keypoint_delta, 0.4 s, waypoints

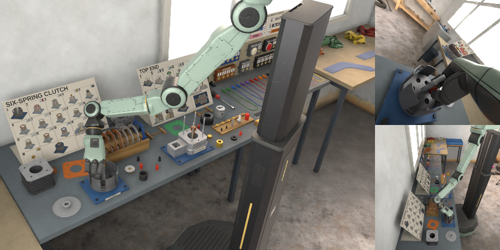R -284 1101 1170, -10 98 -18, 23 -16 -96, 1, tips 20 42 148, 21 70 150, 8 54 76, -14 51 67. Base. Camera 1178, 4 58 82, 100 -8 0

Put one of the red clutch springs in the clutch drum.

R499505501502499495500501504t501509498i501491497m500500500r500500500 B500500500
